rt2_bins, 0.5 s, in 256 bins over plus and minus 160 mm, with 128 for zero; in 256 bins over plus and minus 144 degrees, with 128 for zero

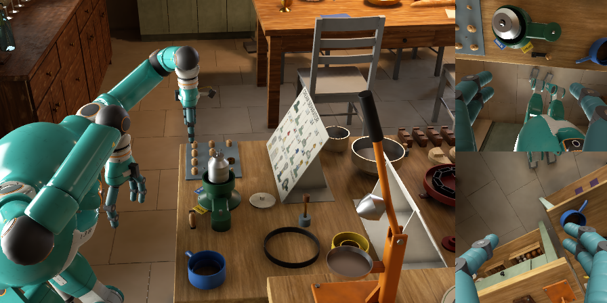R 357 -204 1113, 0 1 -100, 17 99 1, 86, tips 0 -53 145, 12 51 147, -12 51 147. L 384 277 1076, 0 0 -100, 29 -96 0, 102, tips 0 61 146, 12 -59 147, -12 -59 147. Base. Camera 808 -1148 1871, -18 84 -51, 98 20 -2

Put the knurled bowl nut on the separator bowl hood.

0 128 128 128 128 128 128 80 128 128 128 128 128 128 128 128 128 139 182 85 128 128 165 112 128 119 128 128 140 128 128 140 128 128 128 128
